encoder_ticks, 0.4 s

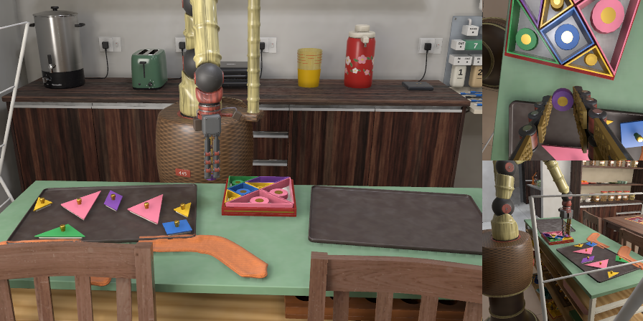R joints -29 9 29 110 -1 32 86, 440 223 106, 0 0 -100, 83 55 0, 31. Torso joints 215. Base. Camera 1719 811 675, -87 -33 -36, -36 93 0
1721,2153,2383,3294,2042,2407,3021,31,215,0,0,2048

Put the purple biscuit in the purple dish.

1559,2130,2394,3323,2051,2391,3175,30,215,0,0,2048
